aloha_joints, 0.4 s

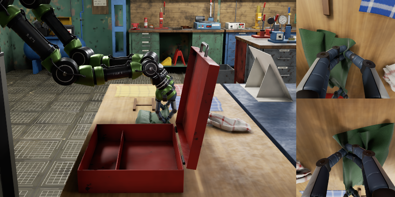R joints -12 33 64 -9 -57 -166, 721 -105 51, 0 0 -100, -100 0 0, 0, tips 0 -5 146, 12 7 148, -12 6 146. L joints -13 33 63 -10 -57 -165, 720 89 52, 0 0 -100, 100 0 0, 0, tips 0 6 146, 12 -6 148, -12 -5 147. Torso joints 680. Base. Camera 671 -1552 545, -2 96 -27, 100 2 0
[-0.227, 0.577, 1.099, -0.170, -0.994, -2.875, 0.00, 0.000, 0.006, 0.146, 0.012, -0.006, 0.148, -0.012, -0.005, 0.147, -0.203, 0.568, 1.112, -0.158, -0.994, -2.900, 0.00, 0.000, -0.005, 0.146, 0.012, 0.007, 0.148, -0.012, 0.006, 0.146, 0.680, 0.000, 0.000, 0.000]

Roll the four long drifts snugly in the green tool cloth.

[-0.235, 0.519, 1.257, -0.166, -1.095, -2.886, 0.00, 0.000, -0.012, 0.137, 0.012, 0.010, 0.140, -0.012, 0.010, 0.140, -0.210, 0.509, 1.269, -0.154, -1.094, -2.909, 0.00, 0.000, 0.013, 0.136, 0.012, -0.011, 0.139, -0.012, -0.008, 0.140, 0.681, 0.000, 0.000, 0.000]
